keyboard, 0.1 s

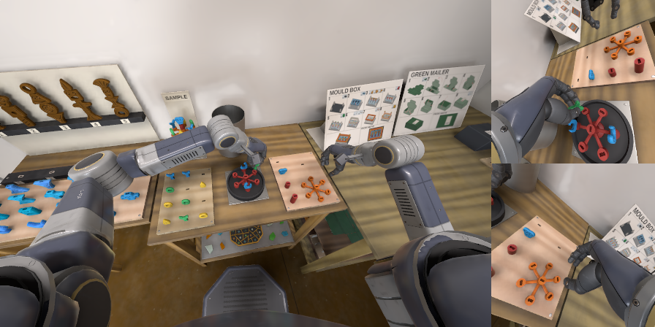R 304 481 359, 0 100 0, -18 0 98, 33, tips 14 23 125, 24 70 126, 7 71 125, -10 40 66, -22 39 60. L 36 489 385, 0 100 -1, -76 -1 -65, 4, tips 15 -38 124, 23 -58 125, 6 -56 125, -10 -42 56, -22 -41 51. Base. Head -3 52. Camera 594, 0 79 62, 100 0 0

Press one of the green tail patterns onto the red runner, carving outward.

R> x1 L> f2 x4
